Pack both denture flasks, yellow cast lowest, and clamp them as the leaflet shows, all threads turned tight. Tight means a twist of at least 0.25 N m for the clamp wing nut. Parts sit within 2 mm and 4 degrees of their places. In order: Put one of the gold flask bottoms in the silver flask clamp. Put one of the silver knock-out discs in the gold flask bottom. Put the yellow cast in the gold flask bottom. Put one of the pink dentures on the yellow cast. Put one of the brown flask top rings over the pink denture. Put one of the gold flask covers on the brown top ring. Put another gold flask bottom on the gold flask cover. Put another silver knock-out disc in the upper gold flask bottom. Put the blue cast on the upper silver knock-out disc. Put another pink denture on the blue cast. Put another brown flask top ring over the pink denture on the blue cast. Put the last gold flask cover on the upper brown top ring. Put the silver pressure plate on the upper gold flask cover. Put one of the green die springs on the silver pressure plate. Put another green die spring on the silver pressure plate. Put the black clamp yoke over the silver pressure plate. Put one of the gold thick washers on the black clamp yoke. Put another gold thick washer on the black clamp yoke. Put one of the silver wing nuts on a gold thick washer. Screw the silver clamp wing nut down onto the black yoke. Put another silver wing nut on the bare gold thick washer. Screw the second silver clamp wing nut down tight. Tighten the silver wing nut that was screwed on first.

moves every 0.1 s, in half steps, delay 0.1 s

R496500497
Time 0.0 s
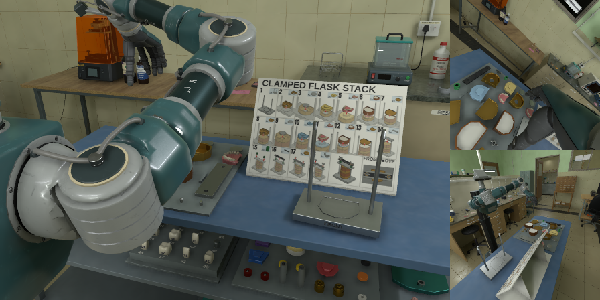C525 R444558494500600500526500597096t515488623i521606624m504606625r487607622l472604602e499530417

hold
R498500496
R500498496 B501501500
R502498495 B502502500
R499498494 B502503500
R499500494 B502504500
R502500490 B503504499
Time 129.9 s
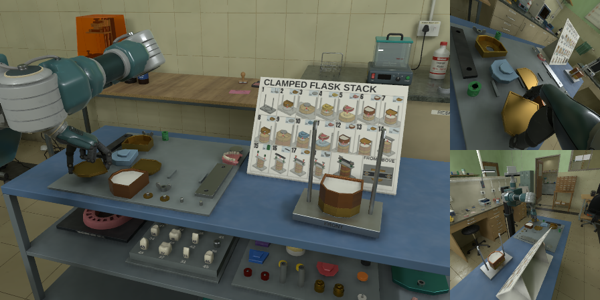C525 R397623498500600501596500530082t515497625i524593626m507596625r490543556l478542551e445544492

R581428492498492499500e577406441
R599444487500490500500e591418421
R609454486500488500500e606446402
R609454486500488500500e610460386
R608456487498488499500e609484375
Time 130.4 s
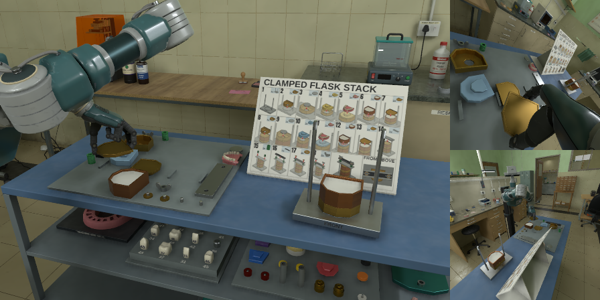C525 R420608496500600500593500537082t515497625i524593626m507596625r490543556l478542551e465525476

R608454487498490499500
R608454487499490497500
R608454487501490498500
R606456486501488498500
R607456485500488500500
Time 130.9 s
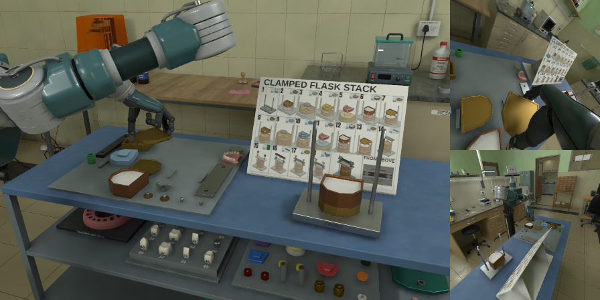C525 R448598493500600500589500546082t515497625i524593626m507596625r490543556l478542551e489524441

R607454480500488500500
R606454477500488500500
R604454472501488498500
R604454468501488498500
R603454465501488498500
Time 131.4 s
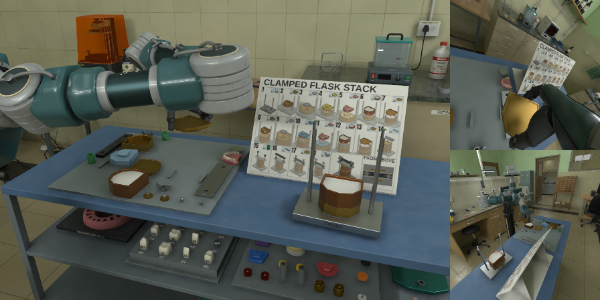C525 R475587488500600500583500555082t515497625i524593626m507596625r490543556l478542551e496539405

R601454464498488499500
R601454464498488499500
R601454464500488500500e483552452
R601454464501488498500e486546469
R601454464501488498500
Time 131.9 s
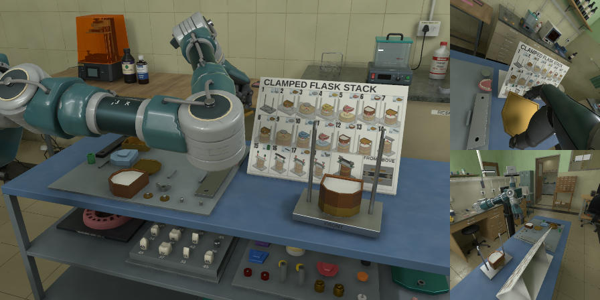C525 R502576479499600500577501563082t515497625i524593626m507596625r490543556l478542551e492554386

R601456464501488498500
R600458461500488500500
R602466458501488498500
R603474456501488498500
R603486452501486498500
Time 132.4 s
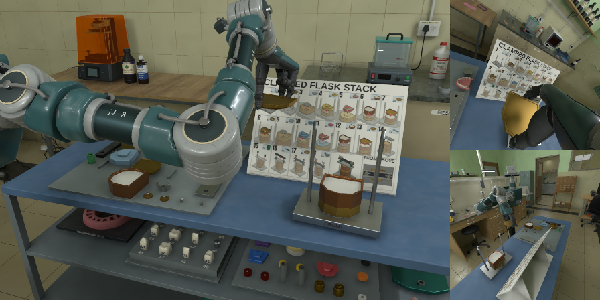C525 R529568469500600500570500571082t515497625i524593626m507596625r490543556l478542551e491558383

R602490449501486498500e503502508
R602494444501488498500
R599494445501488498500
R592502446499488497500
R582512453499490497500
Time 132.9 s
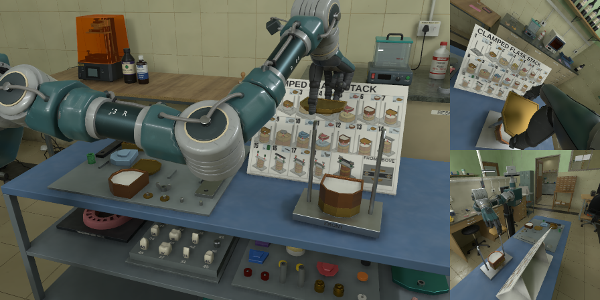C525 R555567456499600501562500579082t515497625i524593626m507596625r490543556l478542551e491557384

R558530466501494498500
R532548480501496498500
R509558491
R497562496
R494562499e494526490
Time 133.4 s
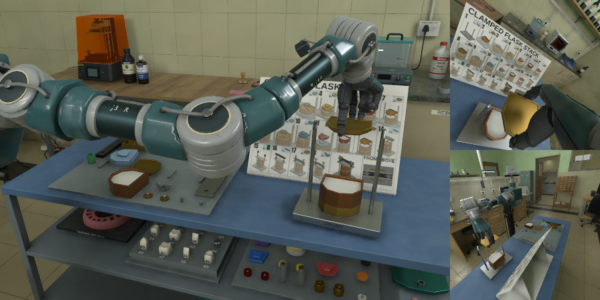C525 R567578450500600500558500581082t515497625i524593626m507596625r490543556l478542551e492556385

R494564499501500498500e494526490
R496562498
R497564496
R496562498503500499500
R495562497
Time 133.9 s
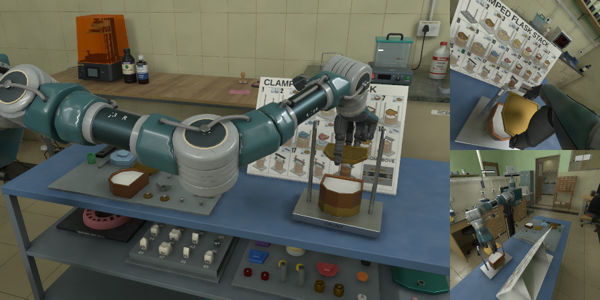C525 R567595450501600501558499581082t515497625i524593626m507596625r490543556l478542551e489562381

R495558497
R495550497e496512498
R496530498
hold
R496494500501500498500
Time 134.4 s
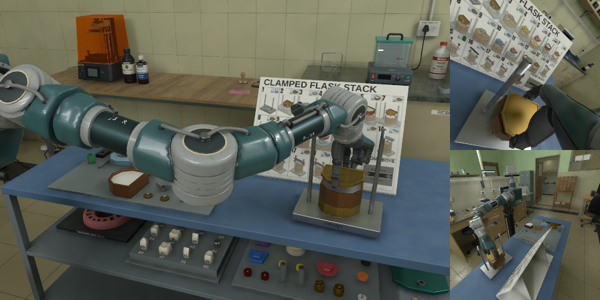C525 R567608450501600501558498581082t515497625i524593626m507596625r490543556l478542551e488565379

hold
Rt503539498i498480500
R496502498
R496514498501500503500
R496520498
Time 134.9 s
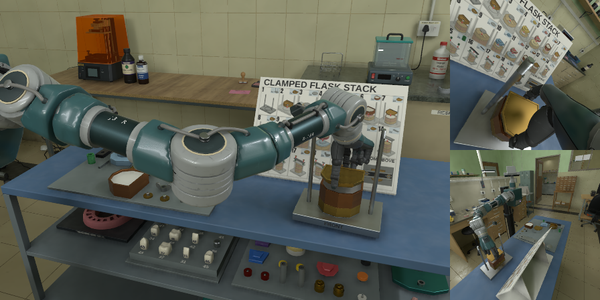C525 R567609450501600501558498581082t516497625i523593626m507596625r490543556l478542551e488565379

R498516499
R496508500
R494504499
R494502499
R495502497t501539498
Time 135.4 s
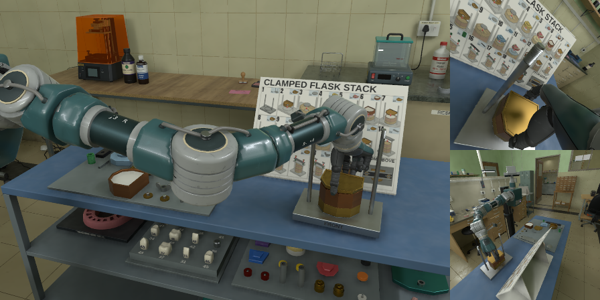C525 R567613451500600502558498581082t516497625i523593626m506596625r490543556l478542551e488565379

R495502497
hold
hold
R492500498
R490496497
R490496497
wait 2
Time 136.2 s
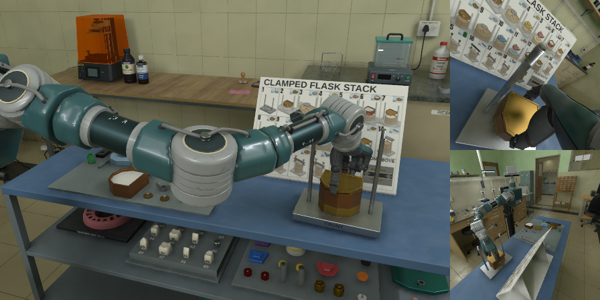C525 R566613450500600502558499581082t515498625i523593626m506596625r490543556l478542551e488565379

R494500499t501529500i500485500m500485499
Rt500510501i500495500m500495500
Rt500499500i500501500m500501500
Rt501499500i500501500m500501500
Rt501498500i500501500m500501500
R495498497t501498500i500502500m500502500
Rt501495499i500507500m500505500r500499501l500499501
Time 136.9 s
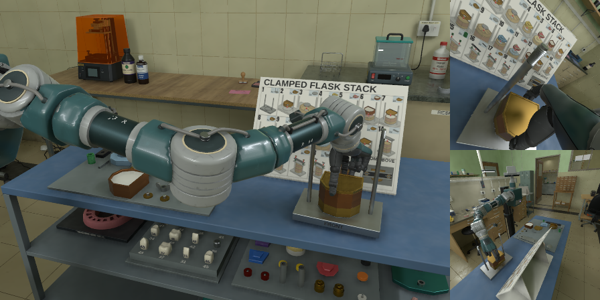C525 R566613451500600502558498581087t515495624i523595625m506599625r490543556l478542551e488565379

Rt500494499m500507500r500499502l501497503
Rm500505500r500498506l500498505
Ri500503499r500499504
Rr500497504l500500503
Rr500499505
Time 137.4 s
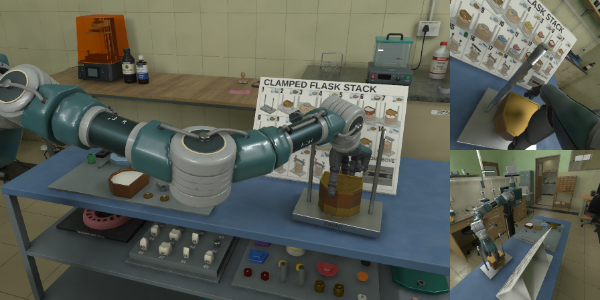C525 R566613450500600502558498581096t515489623i523603625m507606625r490541561l478539556e488565379

Rl501500502
hold
Rr500500502l501500502
Rr500500501l500500502
R496496500
R496484500
R496470500
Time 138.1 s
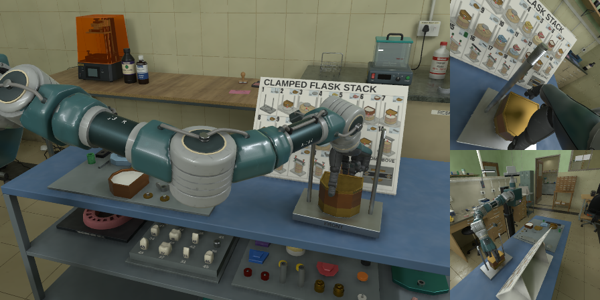C525 R566613450500600502558498581096t515489623i523605624m507606625r490540566l479539559e488565379

R496456500498500499500
R496454498496500500500
R496466498
hold
hold
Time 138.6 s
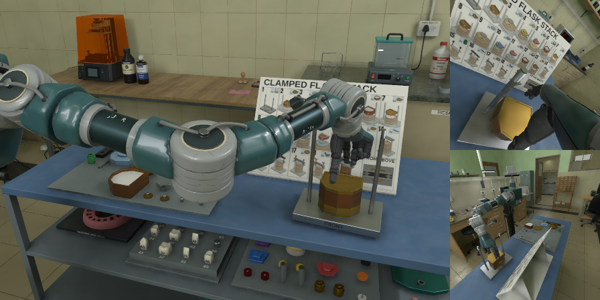C525 R566604450500600500558500581096t515489623i523605624m507606625r490540566l478539559e488563379

hold
R496494500
R496486500e502490505
R496472500e502474505
R496458498e502458505
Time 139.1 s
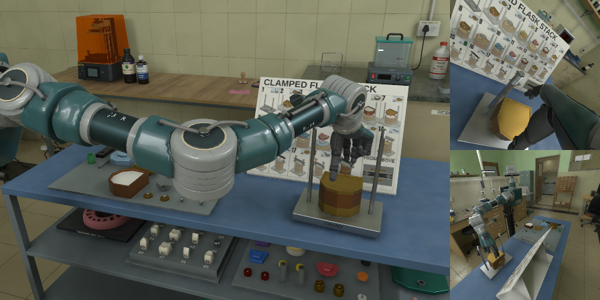C525 R566602450500600500558500581096t515489623i523605624m507606625r490540566l478539559e488563379

R496446498e503448504
R496440498e503448504
R496446500e503452504
R496456500e503456504
R496460500e503458504
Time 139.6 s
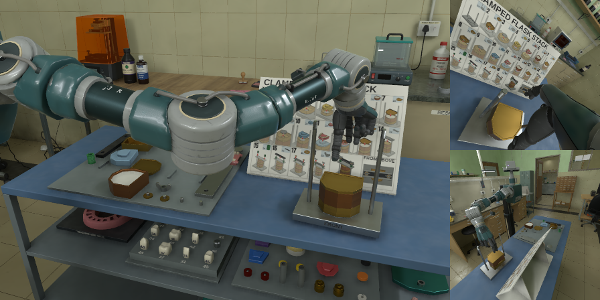C525 R566590450500600500558500581096t515489623i523605624m507606625r490540566l478539559e489552380

R496460498e503460504
R496462498e503462504
R496466498e503464504
R496470498e500466504
R496460498e500460504
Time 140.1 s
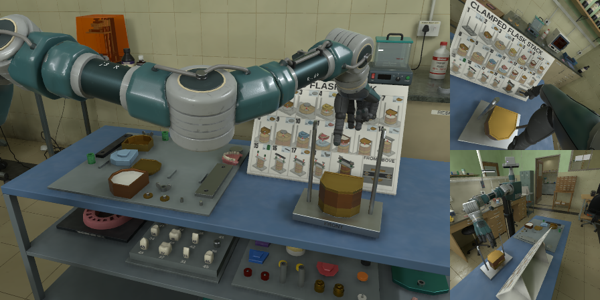C525 R566581450500600500558500581096t515489623i523605624m507606625r490540566l478539559e489543380

R496452498e503450504
R496454500e503452504
R496460500e503458504
R496466500e501464503
R496478498e501466503
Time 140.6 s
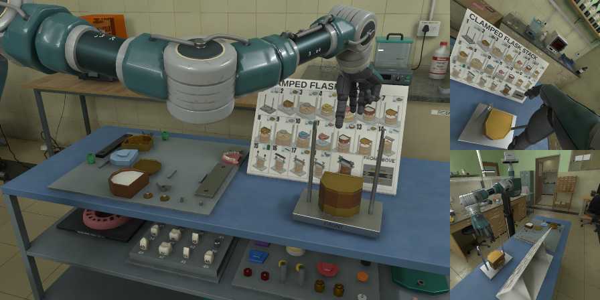C525 R566571450500600500558500581096t515489623i523605624m507606625r490540566l478539559e489533380

hold
hold
hold
hold
hold
R494476499
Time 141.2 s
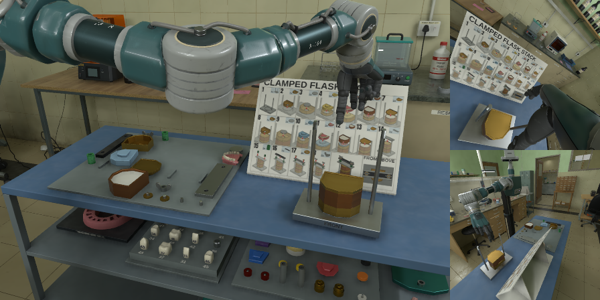C525 R566569450500600500558500581096t515489623i523605624m507606625r490540566l478539559e488529380

R494460499
R496464500
hold
hold
hold
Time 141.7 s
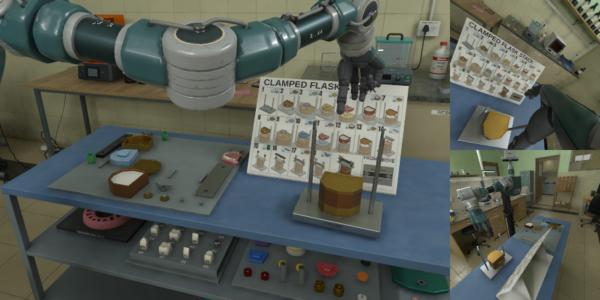C525 R566564450500600500558500581096t515489623i523605624m507606625r490540566l478539559e489528380

hold
hold
R491498500 B500499500
R488498501 B500497500
R486498502 B500495500
R486498502 B500493500
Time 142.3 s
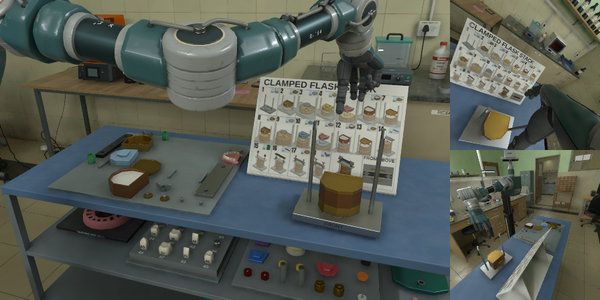C525 R565564451500600500558500581096t515489623i523605624m507606625r490540566l478539559e489528380

R480498504 B500491500
R475498506 B500489500
R472498507 B500487500
R471498506 B501486499
R468498507 B501485499
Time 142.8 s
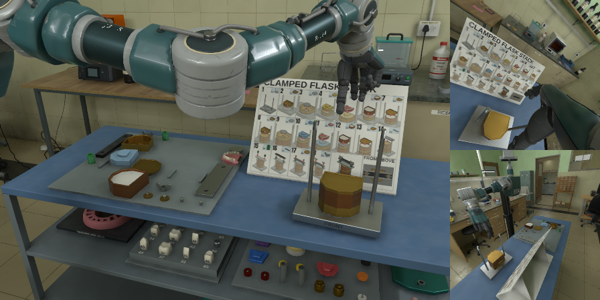C525 R566564450500600500558500581096t515489623i523605624m507606625r490540566l478539559e492530376

R465500508 B501484500
R464498510e492518494 B500483500
R463498509e494516495 B500483500
R464498510 B500483499
R463500509 B501483500
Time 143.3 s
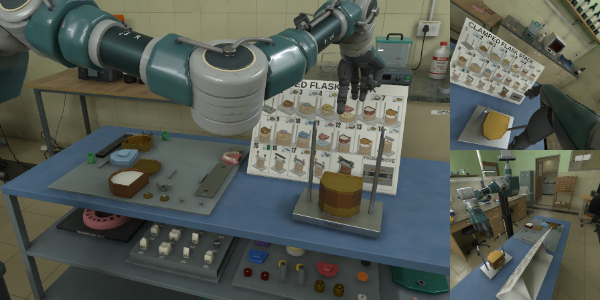C525 R566564450500600500558500581096t515489623i523605624m507606625r490540566l478539559e498533371

R464498510 B501483500
R464498510 B500483500
R467500509 B500484500
R470498508 B500486500
R472498507 B501487500
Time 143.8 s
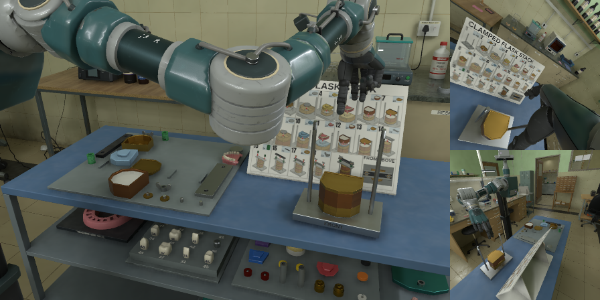C525 R566564450500600500558500581096t515489623i523605624m507606625r490540566l478539559e504535366

R474496508500498500500 B500489500
R478498505 B500490500
R483500503e497508501 B500492500
R486498502 B500494499
R490498502 B500496499
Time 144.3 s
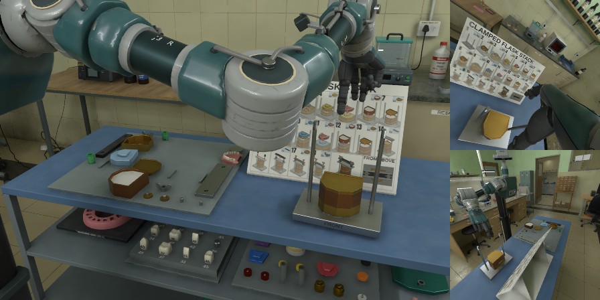C525 R566564450500600500558500582096t515489623i523605624m507606625r490540566l478539559e508535363

hold
hold
hold
R471498519500498500500
R444498540500496500500
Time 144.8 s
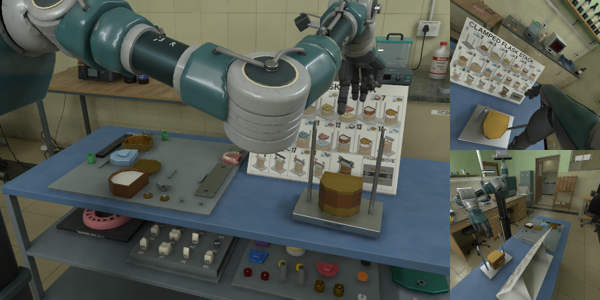C525 R566564450500600500558500582096t515489623i523605624m507606625r490540566l478539559e509536363

R417498558500492500500e507492508
R407500566500492500500e513486515
R402500571500490500500e517482521
R402500571500490500500
R405500570500492500500
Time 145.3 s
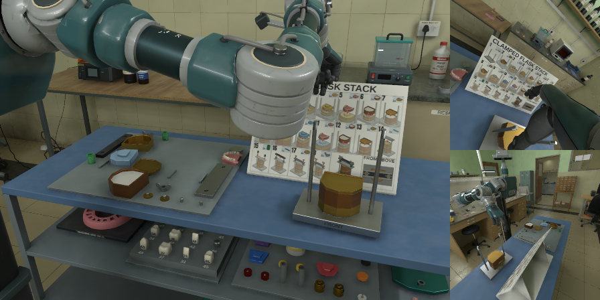C525 R545564466500600500552500585096t515489623i523605624m507606625r490540566l478539559e512533366

R403504569500492500500e530440541
R403514569500492500500e531434548
R403524569500490500500e530438558
R406534568502492501500
R408538567503492499500
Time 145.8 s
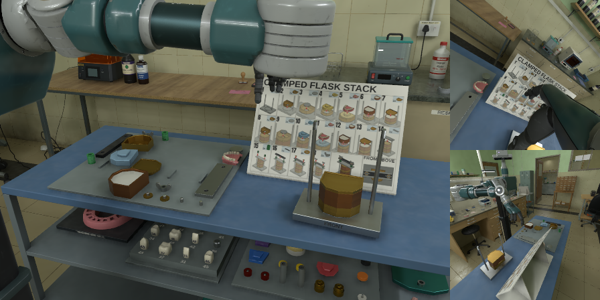C525 R521568483500600499545501589096t515489623i523605624m507606625r490540566l478539559e519519377

R407544565503492499500e521462592
R407542565500492500500e517474601
R407544565500492500500e510480606
R407544565502492501500e502482614
R409542566503492499500
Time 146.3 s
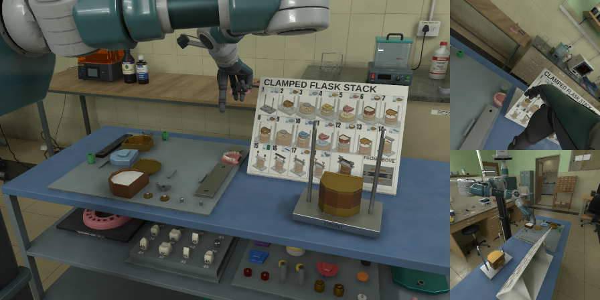C525 R499579500500600499539501592096t515489623i523605624m507606625r490540566l478539559e524509402

R407542565502492501500
R408544563500492500500
R408542563500492500500e468512615
R410544564503492499500e460514614
R409542566503492499500e453518608
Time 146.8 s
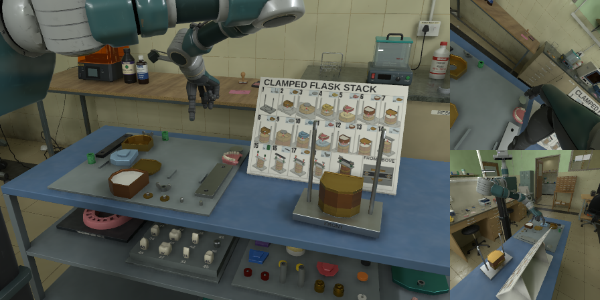C525 R476590517500600499533501594096t515489623i523605624m507606625r490540566l478539559e520509433

R408542563502490501500e449528600
R408544563500490500500e444532595
R408544563500492500500
R407542565503492499500
R408544563502492501500e427540576
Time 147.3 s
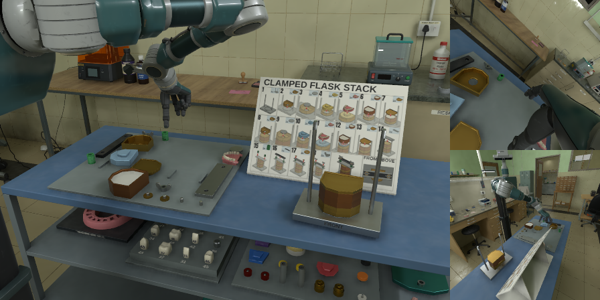C525 R454602533500600499526501597096t515489623i523605624m507606625r490540566l478539559e506515459

R410544564502492501500e423536570
R410542564502492501500e416536566
R408544563503492499500e409542561
R408542563503492499500e406542553
R412544560500492500500e407544542
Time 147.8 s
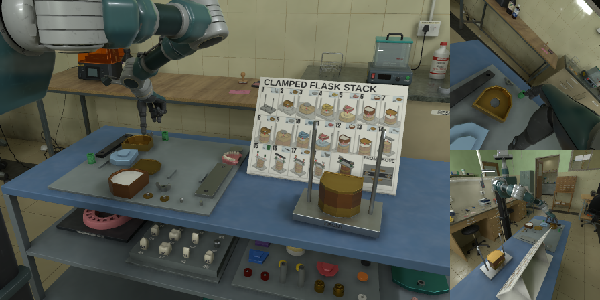C525 R432613550500600500519500598096t515489623i523605624m507606625r490540566l478539559e486524476

R434544546500494500500e423544528
R459544530502496501500e444540516
R484530510
R495512502
hold
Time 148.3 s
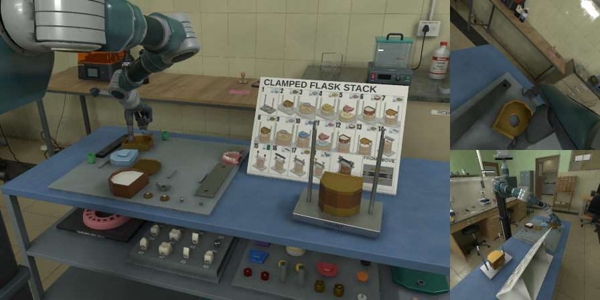C525 R420623559499600500515500599096t515489623i523605624m507606625r490540566l478539559e469534483

hold
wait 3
R502500496
hold
hold
hold
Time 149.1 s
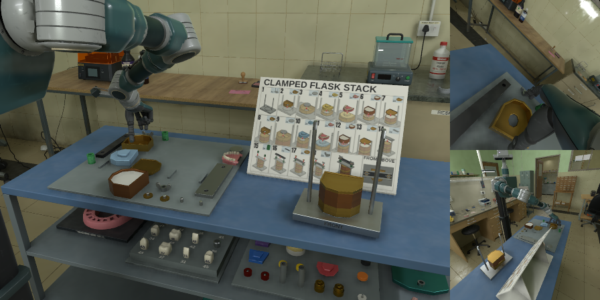C525 R420623559499600500515500599096t515489623i523605624m507606625r490540566l478539559e469534483

R496516498
R496530498
R496540498
R497534501
R498524499
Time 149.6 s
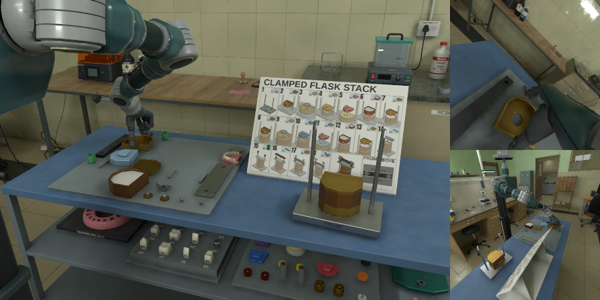C525 R420629559499600500515500599096t515489623i523605624m507606625r490540566l478539559e468538482

hold
hold
R497498496
hold
Rt500504501i500491501m500495500
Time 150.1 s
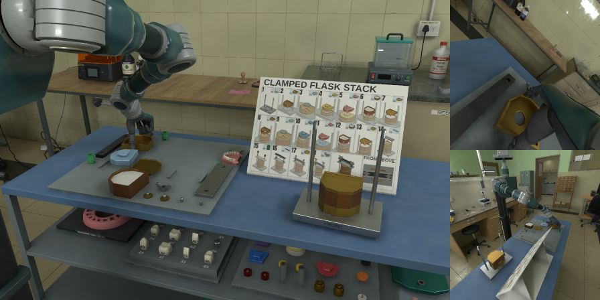C525 R420631559499600500515500599096t515489623i523605624m507606625r490540566l478539559e466540482

hold
Rt500504501m500495500
Rt500506500i501495500m500495500
Ri500499500m500495500
Rt500504500m500495500
Rt500498500m500495500
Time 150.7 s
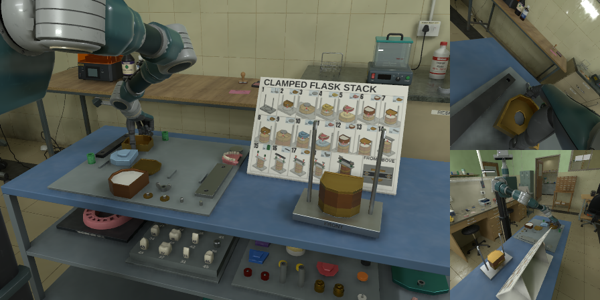C525 R420631559499600500515500599086t515496624i524595625m506598625r490540566l478539559e467540482

Rt500503500i500498500m500499500
Rt501517501i500491501m500493500r500500499l501500499
Rt501532500i499484501m500486499r500500497l501500497
Rt502540498i499479501m500480499
Rr500500497
Rt502539497i498479500m500480498r500500497l501500498
Ri498479500l501500498
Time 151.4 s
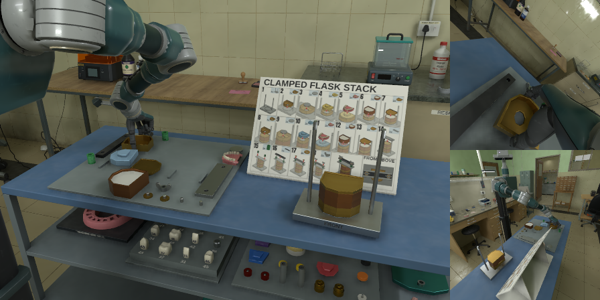C525 R420631559499600500515500599081t515499625i524594625m506595625r490540562l479539556e467540482

Rr500500497l500500498
Rr500500497l500500498
hold
Rr500501497l500501498
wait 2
R498474499
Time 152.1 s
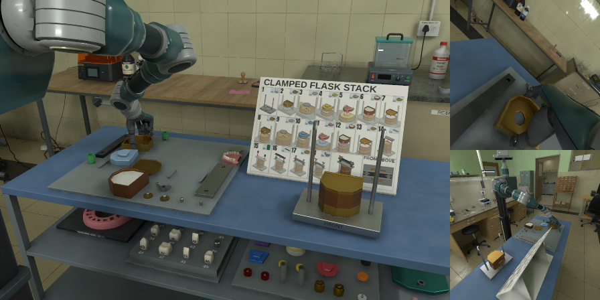C525 R420631559499600500515500599081t515499625i524594625m506595625r491540557l479540552e467540482

R499448497r499501499l500501499e514464507
R508416493500506500500e531442504
R519404483499514497500e538438500
R539418470501528498500r500502499l500501499e544452492
R553444459500536500500e544466487
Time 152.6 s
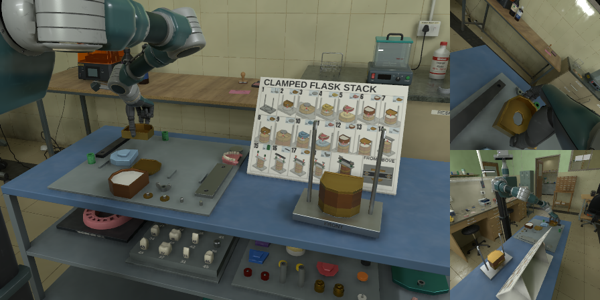C525 R423615557500600500521500598080t515499625i525594625m506595625r490541556l478541551e472531482

R560464453500540500500
R561468456498542499500
R560470453498542499500
R560468453498542499500e536484480
R560466453500540500500e537484478
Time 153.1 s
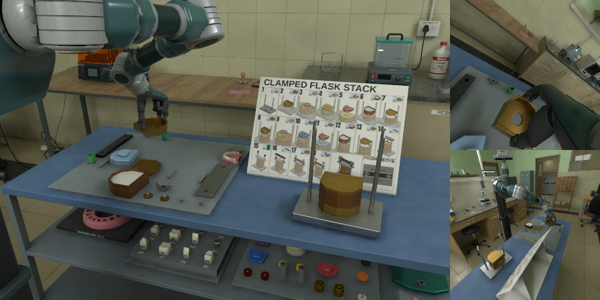C525 R438607545500600500553500585080t515499625i525594625m506595625r490543556l478542551e484525477

R559466455500542500500e534480479
R560470453500542500500
R560468453498542499500
R560468453498542499500
R559468455498540499500e533488472
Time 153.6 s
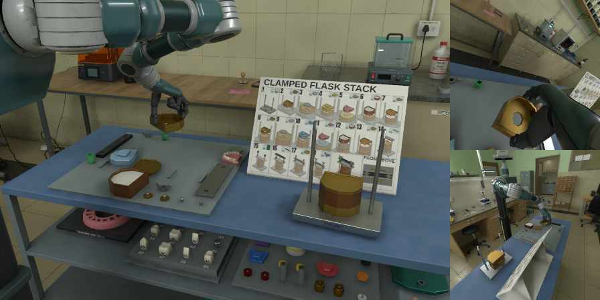C525 R454600534499600500580500560080t515499625i525594625m506595625r490543556l478542551e493521471

R559468455498540499500e531486472
R559468455501542498500e532484471
R560470453501542498500e530490470
R560468453498542499500e531490466
R560468453498540499500e533486463
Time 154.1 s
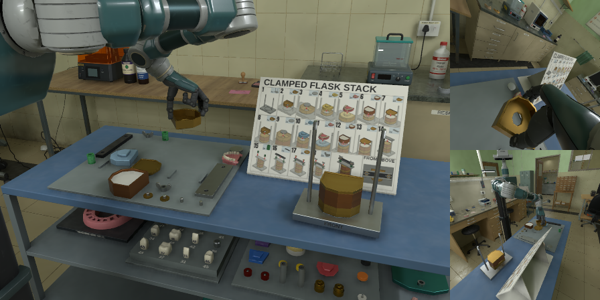C525 R469593523500600501596500528080t515499625i525594625m506595625r490543556l478542551e502518463

R560468453500540500500e531488462
R558468452500540500500i496479500m502480498e529488463
R559468455498542499500
R557468454498542499500
R559468455500540500500
